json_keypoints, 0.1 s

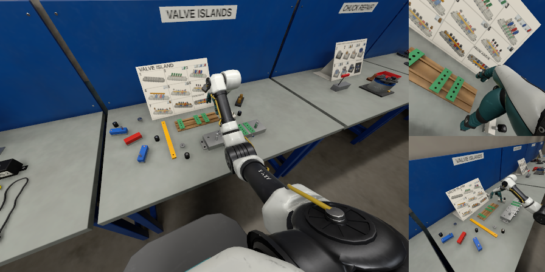R 645 -330 118, 0 1 -100, 100 -1 0, 96, tips 15 -9 124, 24 103 125, 6 103 125, -10 40 66, -21 39 59. Base. Head -23 46. Camera 89 -35 571, 61 -27 -74, -39 -92 2
{"arm": {"points": [645.1, -330.9, 238.2, 587.3, -329.6, 118.1, 703.3, -330.9, 118.2], "thumb": [15.3, -9.3, 123.9], "index": [24.1, 103.1, 125.2], "middle": [6.3, 103.1, 125.5], "ring": [-9.7, 40.0, 66.0], "little": [-21.1, 39.2, 59.2]}, "base": [0.0, 0.0, 0.000], "head": [-0.402, 0.795]}

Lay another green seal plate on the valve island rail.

{"arm": {"points": [674.9, -306.5, 207.6, 617.9, -305.8, 87.1, 733.9, -307.3, 88.1], "thumb": [15.3, -9.4, 124.3], "index": [24.0, 102.5, 125.3], "middle": [6.3, 103.5, 125.5], "little": [-21.6, 39.2, 58.7]}, "base": [0.0, 0.2, 0.000]}
